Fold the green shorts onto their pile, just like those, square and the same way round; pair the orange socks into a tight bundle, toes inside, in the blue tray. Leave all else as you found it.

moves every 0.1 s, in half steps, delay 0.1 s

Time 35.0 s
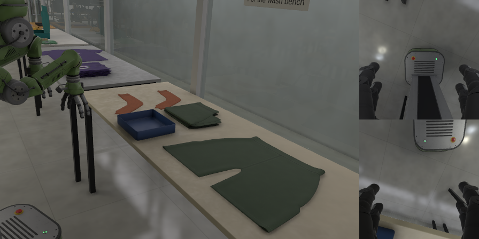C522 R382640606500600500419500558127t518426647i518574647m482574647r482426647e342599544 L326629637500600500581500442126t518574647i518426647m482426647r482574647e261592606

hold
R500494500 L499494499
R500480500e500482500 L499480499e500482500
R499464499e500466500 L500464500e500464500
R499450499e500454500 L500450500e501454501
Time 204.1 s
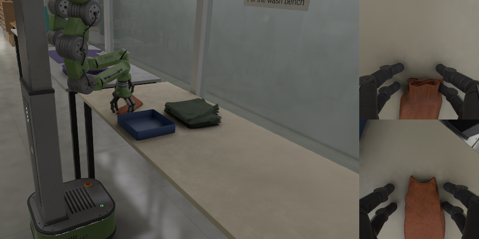C522 R429661669500600500407500537080t519452646i518548646m482548647r482453646e393603600 L417661754501600500584500555058t518537646i518464647m482457646r482543646e358601705

Li500492500m500497500r500516498
Lr500507499
Lr500492501
Rr500501500 Lr500487502
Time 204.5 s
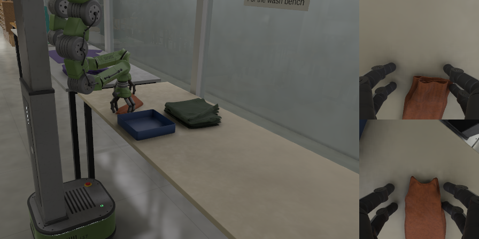C522 R429662669500600500407500537080t519452646i518548646m482548647r482454646e393603600 L417661754500600500583500555078t518547646i518454647m482452647r482561645e358602705

Rr500500501 Li500499500
Lr500493501
Lr500496500
Lr500496500
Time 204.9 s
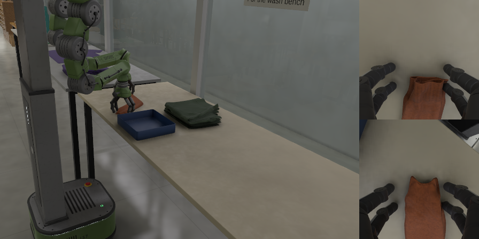C522 R429661669500600500407500537080t519452646i518548646m482548647r482454647e393603600 L417661754500600500583500555079t518547646i518453647m482452647r482549647e358602705

hold
Rr500499500
Lt500501500i500499500r500499500
R497502500r500498500 L500502497
R494504500t500502500i500497500m500498500r500501500 L503504497t500498500i500502500m500502500r500497500
Rt500505500i500495500m500495500r500505500 Lt500495500i500505500m500505500r500494500
R499504499i500494500m500495500r500505500 L500504497
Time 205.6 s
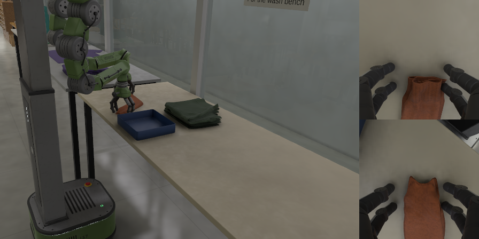C522 R429661669500600500407500537078t519453646i518547646m482546646r482452647e393603600 L417661754501600500583499555079t518547646i518452647m482453647r482546646e358602705

Rt500504500m500495500 Lt500496500i500505500m500505500r500494500
Rt500505500i500495500m500495500r500505500 Lt500495500i500505500m500505500r500495500
Ri500495500m500495500r500505500 Li500505500m500505500r500495500
Rt500505500i500495500m500495500r500505500 Lt500495500i500505500m500505500r500495500
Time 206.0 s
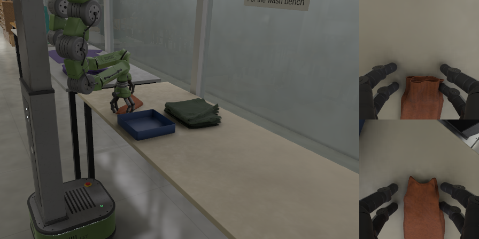C522 R429662669500600500407500537068t519459646i518543646m482542646r482454646e393603600 L418661754501600500583500555069t518541646i518456646m482458646r482542646e358602705

Rt500505500i500495500m500495500r500505500 Lt500495500i500505500m500505500r500495500
Rt500505500i500495500m500495500r500505500 Lt500495500i500505500m500505500r500495501
Rt500505500i500495500m500495500r500505500 Lt500495500i500505500m500505500r500495501
Rt500505500i500495500m500495500r500505500 Lt500495500i500505500m500505500
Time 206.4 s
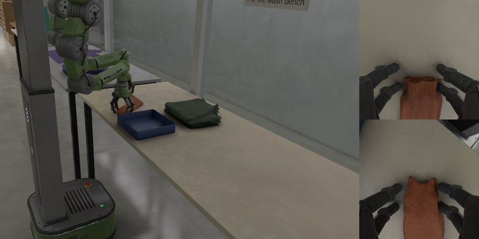C522 R429662669500600501407500537059t519465646i518539646m482539646r482456646e393603600 L418661754501600500583500555060t518535646i518459646m482461646r482538646e358602705

Rt500505500i500495500m500495500r500505500 Lt500495500i500505500m500505500r500495500
Rt500505500i500495500m500495500r500505500 Lt500495500i500505500m500505500r500495500
Rt500505500i500495500m500495500r500505500 Lt500495500i500505500m500505500r500495500
Rt500505500m500495500r500505500 Lt500495500i500505500m500505500r500495500
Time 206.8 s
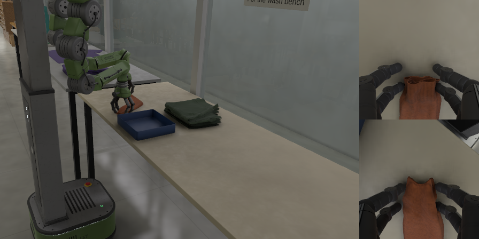C522 R429662669500600500407500537048t519470647i518534646m482534646r482461646e393603600 L418661754501600500583499555048t518529647i518465646m482467646r482535646e358602705

Rt500505500i500496500m500495500r500505500 Lt500495500i500505500m500505500r500495500
Rt500505500i500496500r500505500 Lt500495500i500505500m500505500
Rt500505500i500496500m500495500r500505500 Lt500495500m500505500r500496500
Rt500505500i500496500r500504500 Lt500495500i500505500m500505500r500496500
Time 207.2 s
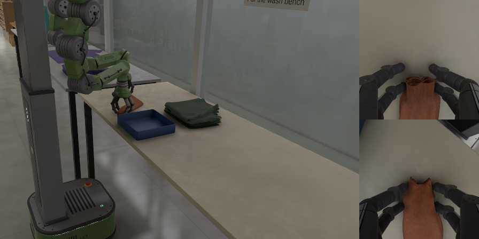C522 R429661669500600500407500537039t519475647i518530646m482531646r482466646e393603600 L418661754501600500583499555037t518522646i518469646m482472646r482531646e358602705

Rt500505500i500496500m500495500r500504500 Lt500495500m500505500r500496500
Rt500505500i500496500m500495500r500504500 Lt500495500i500505500m500505500r500496500
Rt500505500i500496500r500504500 Lt500495500i500504500m500505500r500496500
Rt500506499i500496500m500496500r500504500 Lt500495500i500504500m500505500r500496500
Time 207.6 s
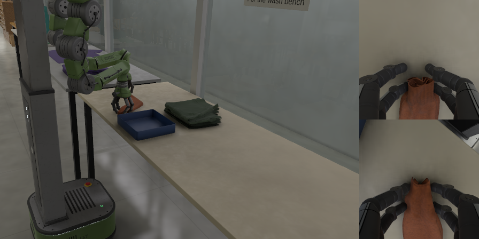C522 R429661669500600500407500537031t519479647i518525646m482526646r482471646e393603600 L418661754501600500583499555027t518516646i518473646m482477646r482528646e358602705

Ri500496500m500496500r500504500 Lt500495500i500504500m500505500r500496500
Rt500505500i500496500m500496500r500504500 Lt500495500i500504500m500505500
Rt500504500i500496500m500496500r500504500 Lt500495500i500504500m500505500r500496500
Rt500504500i500496500m500496500r500504500 Lt500495500i500504500m500505500r500497501
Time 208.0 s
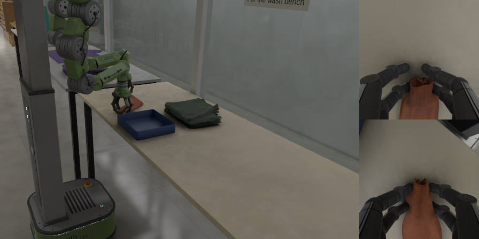C522 R429662669500600500407500537021t519485646i518521646m482523646r482475646e393603600 L418661754501600500583499555016t518510646i518477646m482482646r482524646e358602705

Rt500505500i500496500m500496500r500504500 Lt500495500i500504500m500505500r500497501
Ri500496500m500496500r500504500 Lt500495500i500504500m500505500r500496500
Rt500504500i500496500m500496500r500504500 Lt500495500i500504500m500505500r500496500
Rt500505500i500496500m500496500r500504500 Lt500496500i500504500m500505500r500496500
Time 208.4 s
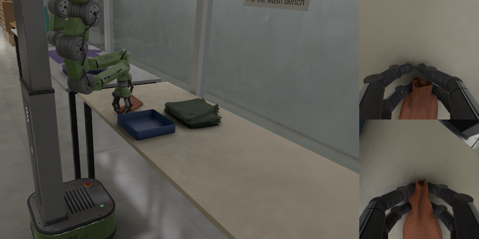C522 R429661669500600500407500537012t519489646i518517646m482519646r482480646e393603600 L418661754501600500583499555006t518504647i518482646m482488647r482521646e358602705

Ri500496500m500496500r500504500 Li500504500m500505500r500496500
Rt500505500i500496500m500495500r500504500 Li500504500m500505500r500496500
Rt500505500i500495500m500495500r500504500 Li500504500m500505500r500496500
Rt500506500i500495500m500495500r500504500 Li500504500m500505500r500496500
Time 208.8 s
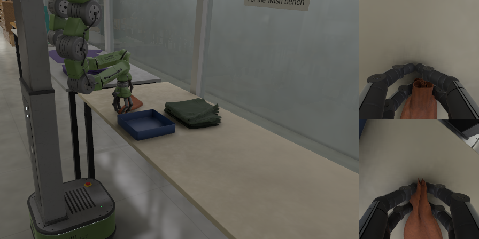C522 R429661669500600500407500537006t519492647i518514647m482515647r482484646e393603601 L418661754501600500584499555000t518501647i518486646m482492647r482517646e358602705

Rt500507499i500494500m500495500r500504500 Li500505500m500506500r500496500
Rt500508499i500493499m500494500r500505500 L499506499i500505500m500506500r500495500
Rt500504499i500497499m500494500r500505500 Li500506500m500506499
Rm500493499r500506499 Li500507500r500494500
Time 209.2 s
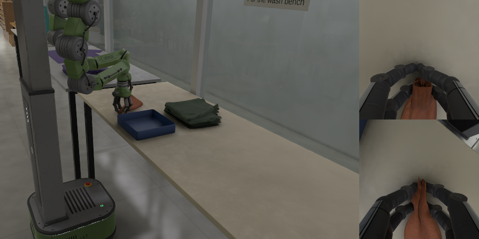C522 R429661669500600500407500537004t519493649i518513648m482512648r482486647e393603601 L417661754501600500584499555000t518502647i518488647m482494648r482516647e358601705

Rm500492499r500507499 Li500507499r500498499
Rt500504498m500491498r500507499 Li500508498m500504498
Rt500510496i500489496m500489495r500510496 Li500509498
Rt500523488i500470484m500471483r500529484
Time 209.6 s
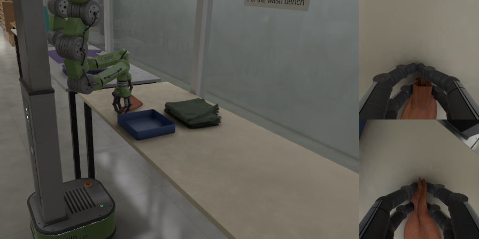C522 R429661669500600500407500537005t518493648i518514648m482510648r482486648e393603601 L417661754500600500583500555000t518503648i518490648m482495648r482516647e358601705

Rt500533478i500456469m500457468r500544469 Lm500503499r500498500
Rt500537473i500451462m500452460r500548462 Li500509499
Rm500453461r500547463
Rr500546464 Lt500492497i500511495m500510496r500491497
Rt500536474 Lt500479488i500530482m500529483r500472486
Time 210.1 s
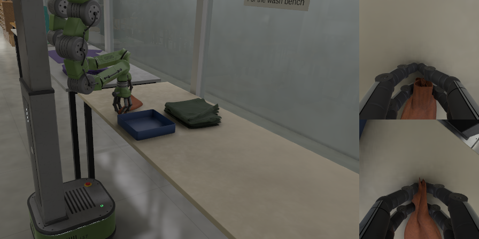C522 R429661669500600500407500537002t518495647i518512647m482509647r482489647e393603601 L417661754500600500583500555000t518504648i518491649m482495648r482517648e358601705

Lt500468478i500544466m500542467r500457472
Lt500465473i500548460m500546459r500453466
Lm500545460
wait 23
R499496501499500501500
R500486503494500503500
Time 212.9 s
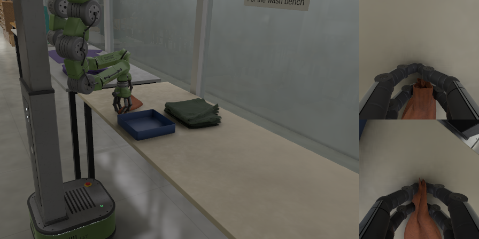C522 R429661669500600500407500537002t518495647i518512647m482509647r482489647e393603601 L417661754500600500583500555000t518501647i518492647m482497647r482515646e358601705

R505476507493500502500
R505474510492500503500
R504472514492500503500
R505472515490500505500
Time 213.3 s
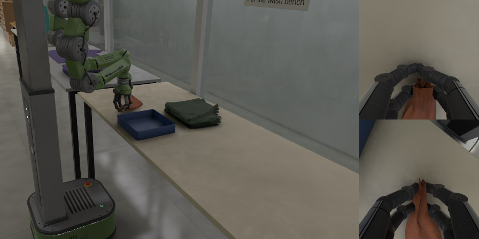C522 R429657670498600495407500537002t518495647i518512647m482509647r482489647e395602604 L418661754500600500583500555000t518501647i518492647m482497647r482515646e358602705

R507472519490500505500
R508474524489500503500
R510474531488500505500
R512476538488500505500
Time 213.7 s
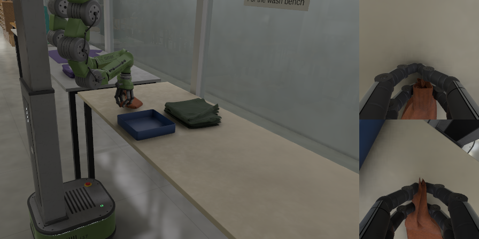C522 R430652673495599488407500537002t518495647i518512647m482509647r482489647e400599613 L418661754500600500583500555000t518501647i518492647m482497647r482515646e358601705

R512480543488500505500e530466562 Le500504500
R514484545488500505500e527462562 Le500506500
R513490542e524470554 Le500506500
R513496542e519486544
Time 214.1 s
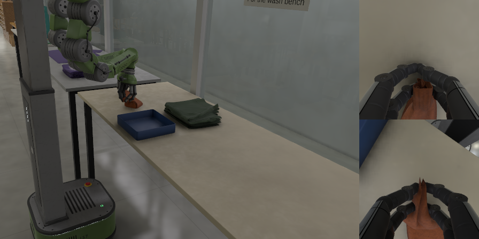C522 R433648681492598480407500537002t518495647i518512647m482509647r482489647e406593626 L418661754500600500583500555000t518501647i518492647m482497647r482515646e358602705

R512500540500500500500e516492539
R511500542e510498522 Le500494500
R513500542
R513498539 L499506499
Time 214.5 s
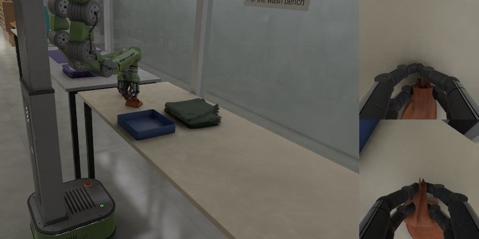C522 R436647691491597478407500537002t518495647i518512647m482509647r482489647e410590635 L418661754500600500583500555000t518501647i518492647m482497647r482515646e358602705

R507498525
hold
hold
hold
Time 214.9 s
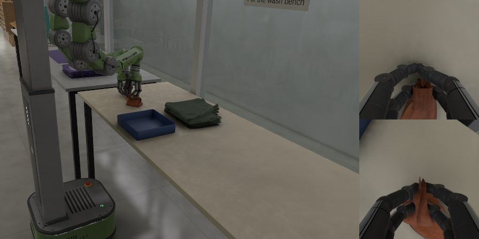C522 R438647696491597478407500537002t518495647i518512647m482509647r482489647e412589640 L418661754500600500583500555000t518501647i518492647m482497647r482515646e358602705

hold
hold
R501502499
hold
R500500500
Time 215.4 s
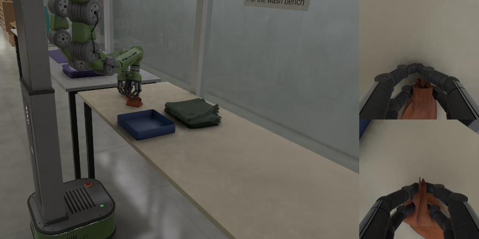C522 R438647696491597478407500537002t518495647i518512647m482509647r482489647e412590640 L418661754500600500583500555000t518501647i518492647m482497647r482515646e358602705

hold
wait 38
R503500506501500499500
R505500512504500498500
R507502519507500498500
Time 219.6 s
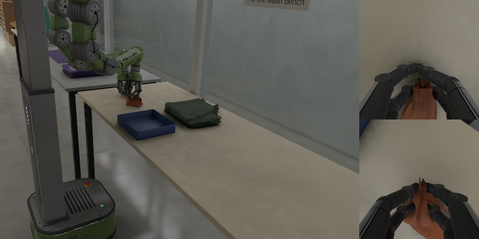C522 R438647697491597478407500537002t518495647i518512647m482509647r482489647e412590640 L418661754500600500583500555000t518501647i518492647m482497647r482515646e358602705

R507504522508500497500
R507508522508500497500
R507510522510500495500
R507514522512500495500
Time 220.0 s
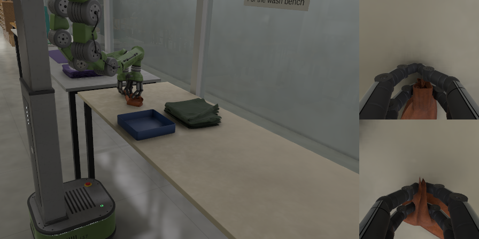C522 R440648702493598484407500537002t518495647i518512647m482509647r482489647e413591642 L418661754500600500583500555000t518501647i518492647m482497647r482515646e358602705

R505514521514500494500
R505518515512500495500
R503520511512500495500
R503520508511500497500
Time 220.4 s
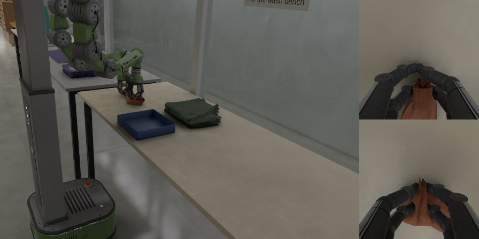C522 R441652706497600493407500537002t518495647i518512647m482509647r482489647e412594641 L418661754500600500583500555000t518501647i518492647m482497647r482515646e358602705

R500520506511500497500
R499520501508500497500
R499516499506500497500
R500510497504500498500
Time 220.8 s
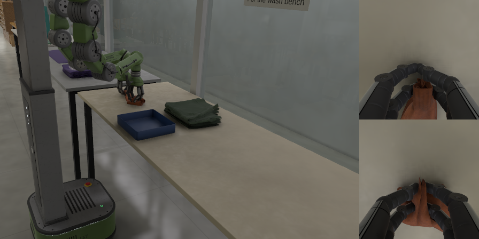C522 R442656708499600499407500537002t518495647i518512647m482509647r482489647e411597638 L418661754500600500583500555000t518501647i518492647m482497647r482515646e358602705

R500502500
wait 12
Rt500531477i500456468m500457467r500542469
Rt500513490i500475485m500477485r500523486
Rt500489498i500502497m500505497r500497498
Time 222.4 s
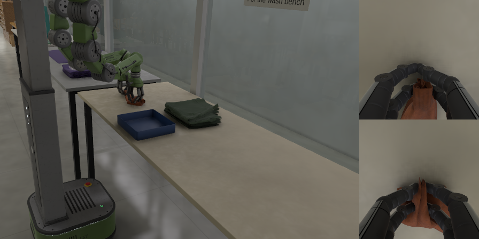C522 R442657708500600501407500537002t518495647i518512647m482509647r482489647e410597637 L418661754500600500583500555000t518501647i518492647m482497647r482515646e358602705

Rt500481500i500513500m500516500r500486500
Rt500480500i500517501m500518500r500484501
Rm500515501r500486501
Rt500497500i500505500m500505500r500495500
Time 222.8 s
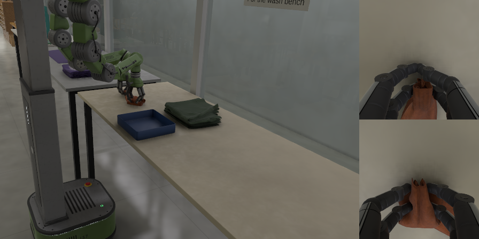C522 R442657708500600501407500537028t518477647i518521646m482521646r482479646e410597637 L418661754500600500583500555000t518501647i518492647m482497647r482515646e358602705

Rr500500501
Ri500499500m500498500r500502500
Rt500501500
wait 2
R500490500
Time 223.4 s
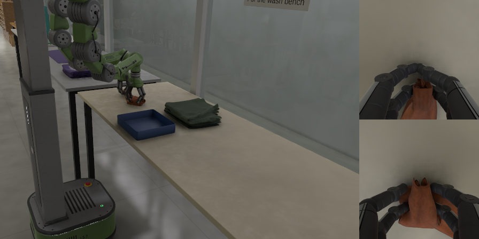C522 R442657708500600501407500537036t518474646i518526646m482525646r482475647e410597637 L418661754500600500583500555000t518501647i518492647m482497647r482515646e358602705

R500480500
R499474499
R499472499t500499500i500501500m500501500r500499500
R499468499
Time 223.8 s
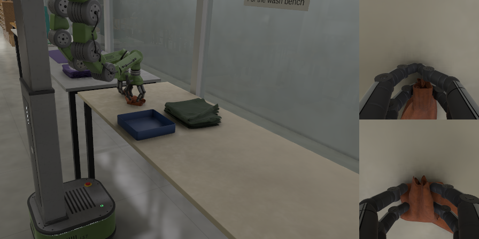C522 R442653708500600501407500537036t518474646i518526646m482525646r482475646e410597637 L418661754500600500583500555000t518501647i518492647m482497647r482515646e358602705

R500466500t500498500i500502500m500502500r500498500
R501464499500496500500t500499500
R501460496500492500500t500497500i500503500m500503500r500497500
R508458483499482499500t500496500i500505500m500505500r500495500
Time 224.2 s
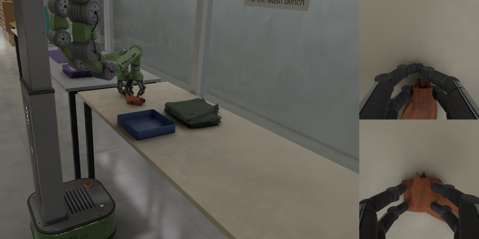C522 R442646707500600501407500535039t518473646i518527646m482527646r482473647e411595637 L418661754500600500583500555000t518501647i518492647m482497647r482515646e358602705

R515456465499470499500t500497500i500503500m500503500r500497500
R524454446499464501500t500493500i500507500m500507500r500493500
R533454433499462501500t500497500i500503500m500503500r500497500
R537458429500462500500t500493500i500507500m500507500r500493500
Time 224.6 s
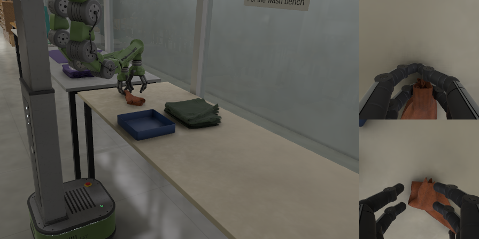C522 R446636699500600501401500515051t518467646i518533646m482533646r482467647e410592634 L418661754500600500583500555000t518501647i518492647m482497647r482515646e358602705

R539464427499462499500t500498500i500503500m500503500r500497500
R536472430499462499500t500493500i500508500m500508500r500492500
R535476437497460500500t500498500i500503500m500503500r500497500
R534480442497460500500t500493500i500507500m500507500r500493500
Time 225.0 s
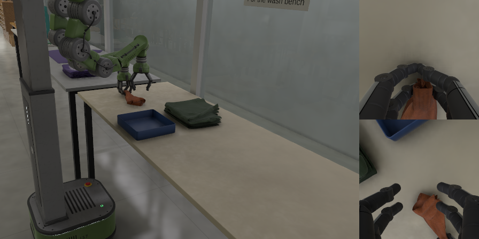C522 R454629684500600501401500487062t518461646i518539646m482539646r482461647e409588625 L418661754500600500583500555000t518501647i518492647m482497647r482515646e358602705

R532480443499462499500t500498500i500502500m500502500r500498500
R531484445499464499500t500493500i500507500m500507500r500493500
R531484447499464499500t500498500i500502500m500503500r500497500
R530488449500466500500t500493500i500507500m500507500r500493500
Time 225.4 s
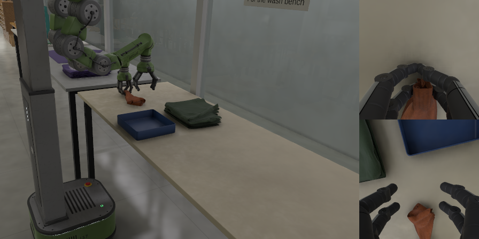C522 R461625673500600501408500460073t518455647i518544646m482544647r482456647e408584621 L418661754500600500583500555000t518501647i518492647m482497647r482515646e358602705

R527490452500468500500t500498500i500502500m500502500r500498500
R526494456499470499500t500493500i500507500m500507500r500493500
R525494460499472499500t500498500i500503500m500502500r500498500
R521496465499476499500t500493500i500507500m500507500r500493500
